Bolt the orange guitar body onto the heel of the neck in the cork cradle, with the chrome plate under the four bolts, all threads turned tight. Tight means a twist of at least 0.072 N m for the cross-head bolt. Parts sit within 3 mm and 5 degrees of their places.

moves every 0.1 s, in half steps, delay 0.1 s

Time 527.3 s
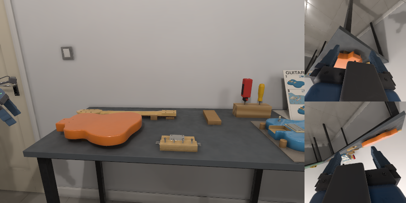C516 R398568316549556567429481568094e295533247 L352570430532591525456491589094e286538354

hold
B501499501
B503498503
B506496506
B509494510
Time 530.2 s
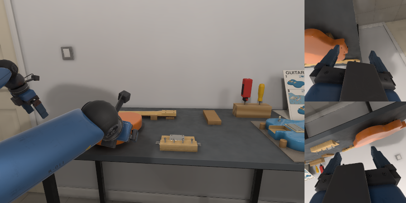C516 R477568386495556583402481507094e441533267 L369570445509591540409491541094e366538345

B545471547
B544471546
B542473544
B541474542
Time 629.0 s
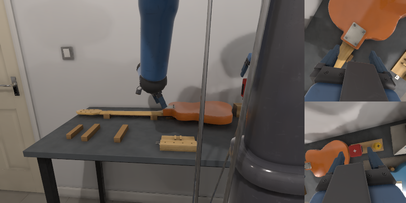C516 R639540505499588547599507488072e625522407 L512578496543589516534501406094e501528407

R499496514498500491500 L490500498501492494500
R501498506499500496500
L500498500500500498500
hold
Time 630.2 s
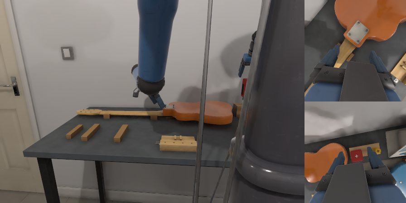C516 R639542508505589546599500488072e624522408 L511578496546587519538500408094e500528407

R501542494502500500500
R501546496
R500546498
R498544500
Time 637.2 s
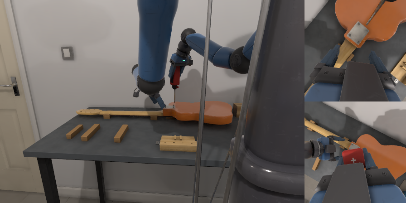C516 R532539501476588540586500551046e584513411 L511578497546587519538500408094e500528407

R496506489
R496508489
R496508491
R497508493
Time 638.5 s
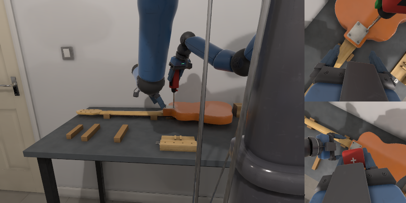C516 R531543498475588540586501551046e584514409 L511578496546587519538500408094e500528407

R502524500
R502528502
R502532502
hold
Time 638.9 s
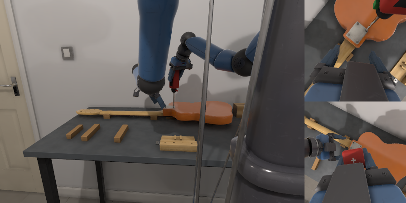C516 R531543498475588541586501551046e584514409 L511578496546587519538500408094e500528407

hold
hold
hold
hold
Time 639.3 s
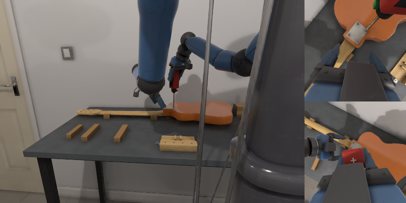C516 R531543498475588541586501551046e584515409 L511578496546587519538500408094e500528407

hold
hold
hold
hold
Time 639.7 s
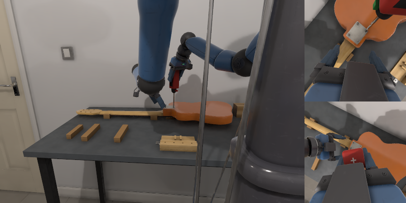C516 R531543498475588541586501551046e584515409 L511578496546587519538500408094e500528407

hold
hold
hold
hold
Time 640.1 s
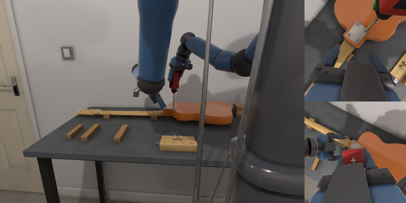C516 R531543498475588541586501551046e584515409 L511578496546587519538500408094e500528407

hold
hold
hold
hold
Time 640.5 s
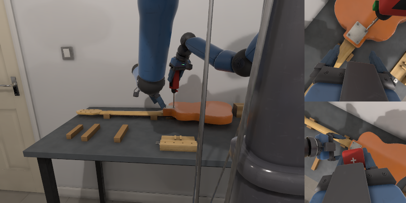C516 R531543498475588541586501551046e584515409 L511578496546587519538500408094e500528407

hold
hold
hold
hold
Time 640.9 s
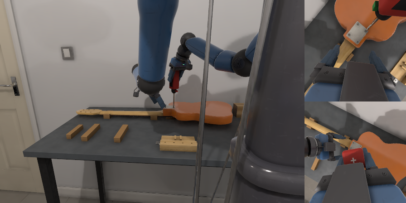C516 R531544498475588541586501551046e584515409 L511578496546587519538500408094e500528407

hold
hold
L499502504
R502522502
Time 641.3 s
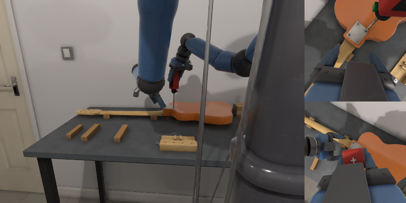C516 R530544498475588541585500553046e584515409 L511578496546587519538500408094e500528407

hold
hold
hold
hold
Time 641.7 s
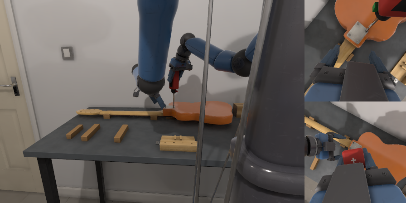C516 R530544498475588541585500552046e584515409 L511578496546587519538500408094e500528407

hold
R502514500
R502506500
R502500502
R502498500498500500500
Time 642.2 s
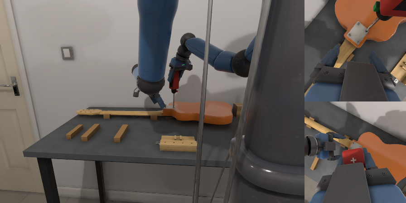C516 R530544498475588540585500552046e584515409 L511578497546587519538500408094e500528407

R502496500500498500500
R500496498500496498500
R500492498500496498500
R500488498
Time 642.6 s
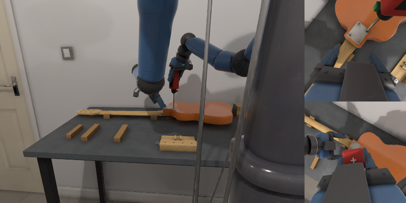C516 R530544499474588539584501554046e584515409 L511578497546587519538500408094e500528407

R500480498
R500480498
R502486502
R500492508
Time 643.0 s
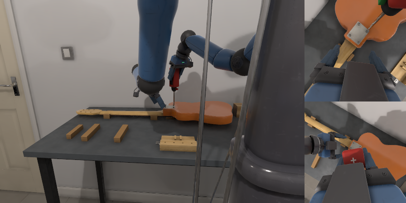C516 R531540499474588539584500554046e584514410 L511578497546587519538500408094e500528407

R501494515500502500500
R503494521500504500500
R505492526502506500500
R505492526
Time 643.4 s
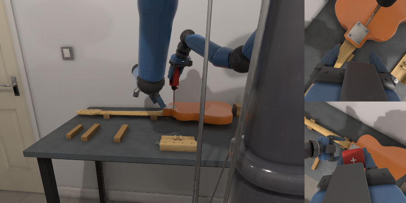C516 R531540503475588540585500552046e583511413 L511578497546587519538500408094e500528407

R502494517500502500500
R502494511500502500500
hold
hold
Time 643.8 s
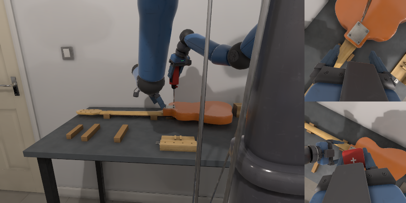C516 R532539506476588540586500551046e583509415 L511578497546587519538500408094e500528407

hold
R500498498
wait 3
R500500500
R500502502
R499504504
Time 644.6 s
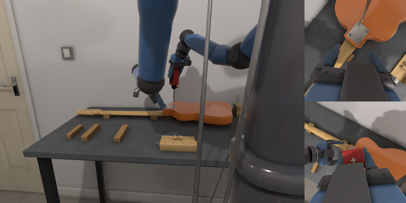C516 R531540507476588540586500551046e583508415 L511578497546587519538500408094e500528407

R499508506
R499508504
R500508500
R500510498
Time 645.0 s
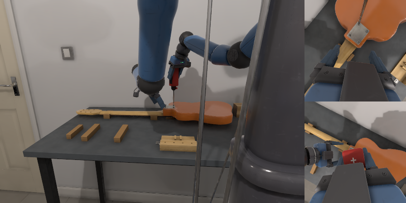C516 R531542508476588540586500551046e583508416 L511578497546587519538500408094e500528407

R500512498
R500516498
R500524500
R500528500
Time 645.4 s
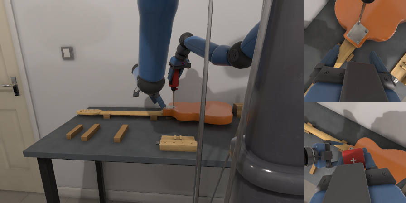C516 R531543507476588541586500551046e583508415 L511578496546587519538500408094e500528407

R500532502
hold
hold
hold
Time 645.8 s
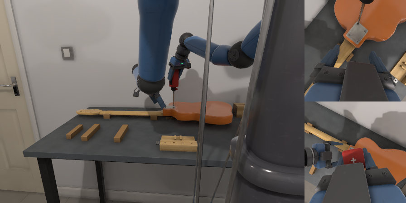C516 R531543507476588541586499551046e583508415 L511578496546587519538500408094e500528407

hold
hold
hold
hold
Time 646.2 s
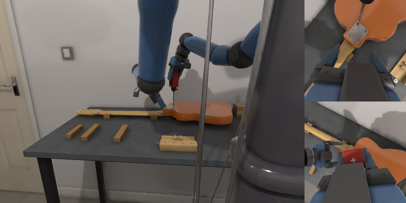C516 R531543507476588541586500551046e583508416 L511578496546587519538500408094e500528407

hold
hold
hold
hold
